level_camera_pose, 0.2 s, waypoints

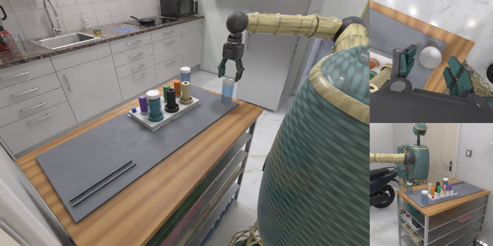R 210 388 902, -1 100 0, 80 1 -59, 74. Base. Camera 546, -1 60 80, 100 2 0
R552597476499600500580501441074 B500500500

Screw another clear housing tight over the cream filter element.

R552598475499600500580501441074
